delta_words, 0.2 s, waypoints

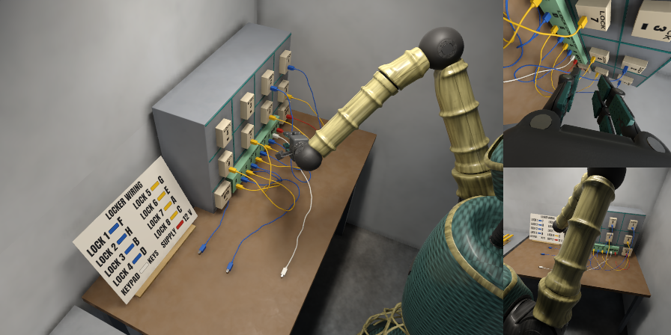R 144 965 1111, -15 45 88, -1 -89 45, 32. Base. Camera 1265, 0 71 71, 100 0 0

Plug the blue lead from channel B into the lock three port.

R left 15 down 16 near 34 tipnear 7 ccw 7 B500500500
